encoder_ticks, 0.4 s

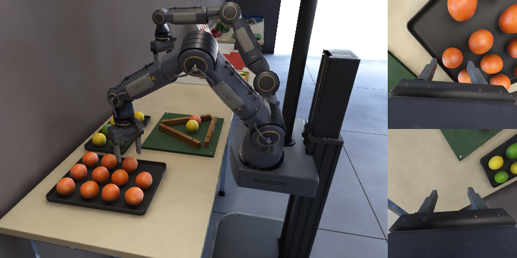R joints 1 33 4 60 -22 87 34, 561 -281 230, 0 0 -100, 50 86 0, 68. L joints 10 37 8 87 -30 59 -25, 520 265 63, -1 0 -100, 61 79 0, 68. Torso joints 516. Base. Camera 116 1043 628, 19 -86 -48, -98 -22 1
2055,2429,2089,2734,1795,3039,2433,68,2157,2464,2144,3042,1711,2720,1769,68,516,0,0,2048

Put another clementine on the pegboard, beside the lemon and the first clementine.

2055,2429,2089,2734,1795,3039,2433,68,2158,2473,2139,3045,1707,2708,1775,68,516,0,0,2048
